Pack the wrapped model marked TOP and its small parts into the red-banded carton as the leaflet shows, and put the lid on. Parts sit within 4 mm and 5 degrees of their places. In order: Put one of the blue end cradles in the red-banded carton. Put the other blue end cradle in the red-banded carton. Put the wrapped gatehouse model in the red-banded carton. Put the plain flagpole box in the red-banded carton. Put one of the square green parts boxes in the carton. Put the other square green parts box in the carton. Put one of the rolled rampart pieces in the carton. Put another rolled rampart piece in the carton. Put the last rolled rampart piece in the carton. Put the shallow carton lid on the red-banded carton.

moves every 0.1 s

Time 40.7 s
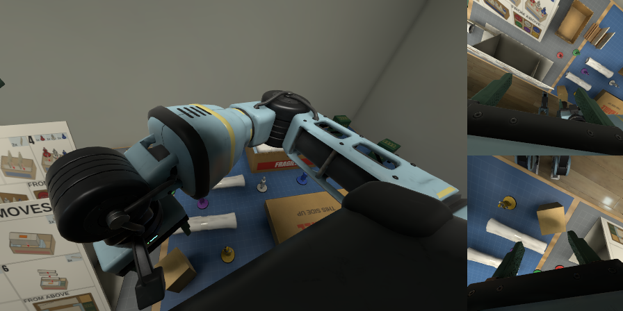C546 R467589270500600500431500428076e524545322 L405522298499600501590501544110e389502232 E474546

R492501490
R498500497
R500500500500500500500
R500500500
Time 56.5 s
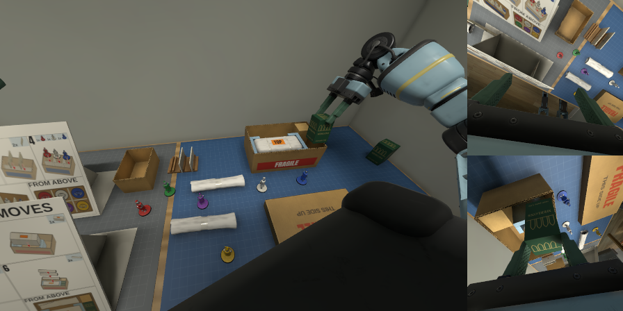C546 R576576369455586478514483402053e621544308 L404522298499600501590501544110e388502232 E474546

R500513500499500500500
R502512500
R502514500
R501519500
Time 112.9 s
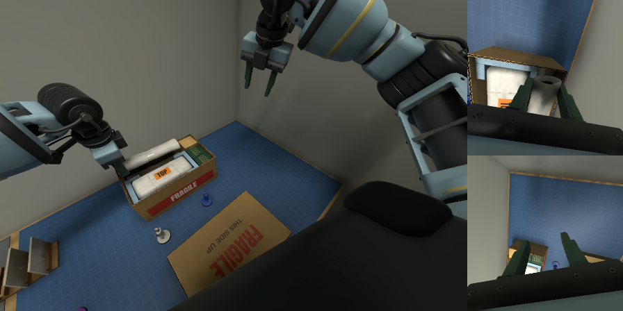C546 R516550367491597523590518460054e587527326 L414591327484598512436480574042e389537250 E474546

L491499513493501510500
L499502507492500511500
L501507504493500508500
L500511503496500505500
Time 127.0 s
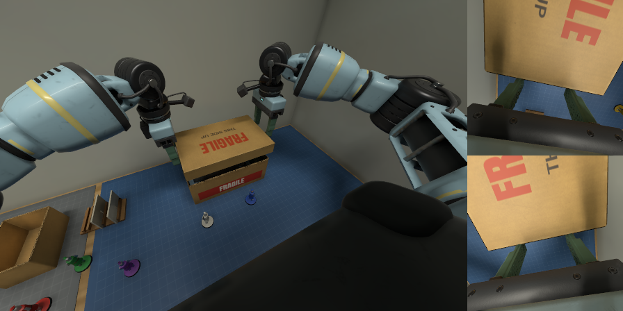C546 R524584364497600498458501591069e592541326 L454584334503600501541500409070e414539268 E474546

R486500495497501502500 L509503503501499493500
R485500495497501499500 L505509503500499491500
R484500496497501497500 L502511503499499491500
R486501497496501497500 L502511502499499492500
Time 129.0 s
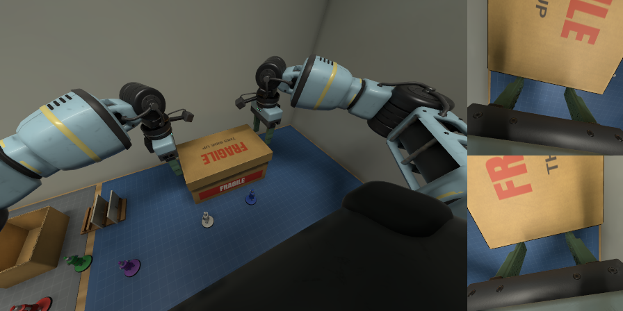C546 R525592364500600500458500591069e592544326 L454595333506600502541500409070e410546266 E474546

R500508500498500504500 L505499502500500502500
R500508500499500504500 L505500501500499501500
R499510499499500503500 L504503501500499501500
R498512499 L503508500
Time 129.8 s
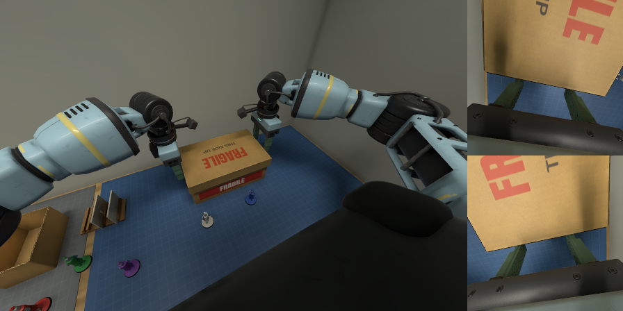C546 R525601364496600498458500591069e594548325 L453601333502600501541500409070e412548267 E474546

hold
hold
R502494500 L499494499500500500500
R505487502 L495486497
R506476502 L494475497
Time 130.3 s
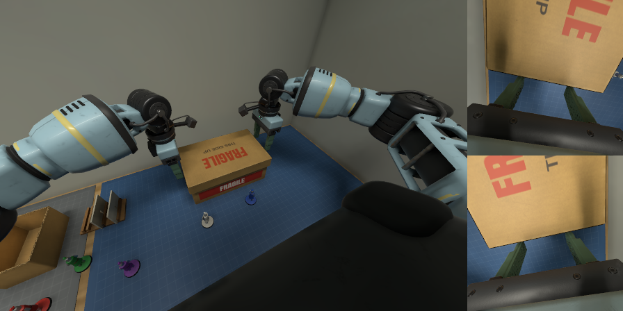C546 R526599364496600498458500591069e595548325 L452598333502600501541500409070e411546267 E474546

R503467501 L497467499
R500460501 L499460500
R499458500 L500458500
R499465499e496483501 L500465500
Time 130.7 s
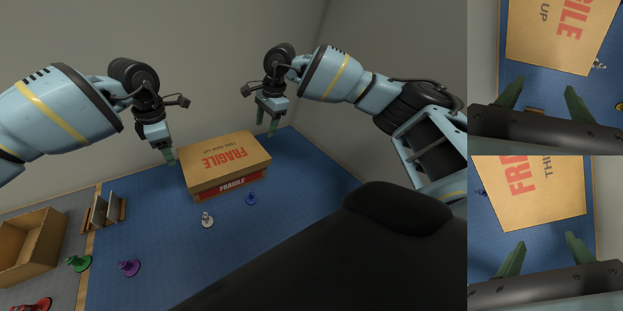C546 R526582364495600498458500591069e594542326 L452581332502600501542500409070e411538266 E474546

R500475499 L501475500
R500487500 L501487501
hold
hold
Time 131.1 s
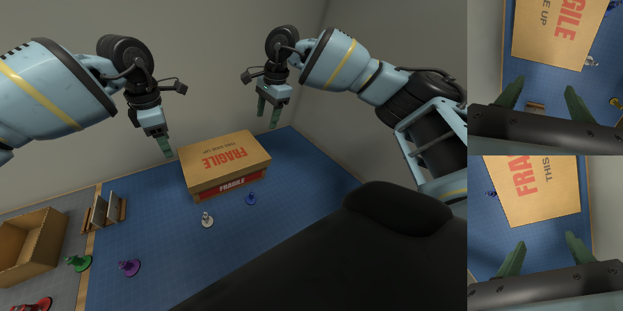C546 R526575364496600498458500591069e593538326 L452575333502600501542500409070e412534267 E474546

hold
hold
hold
hold
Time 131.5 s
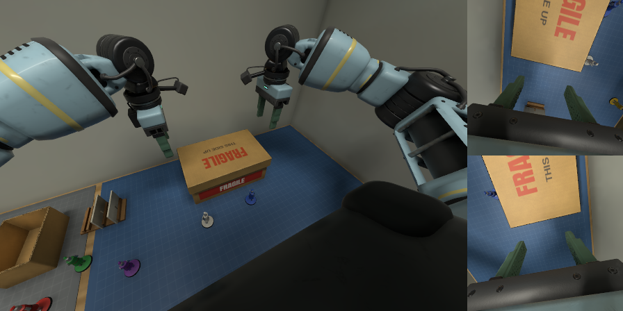C546 R526575364496600498458500591069e593538326 L452575333502600501542500409070e412534267 E474546

hold
hold
hold
hold
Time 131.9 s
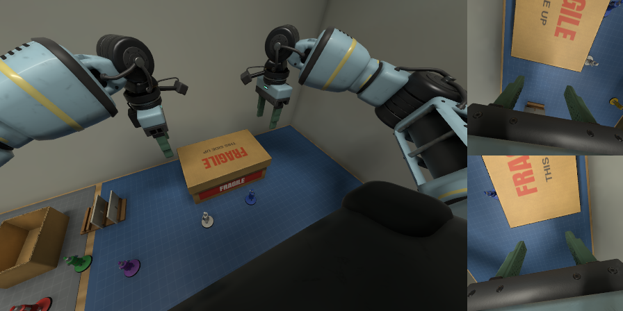C546 R526575364496600498458500591069e593538326 L452575333502600501542500409070e412534267 E474546

done
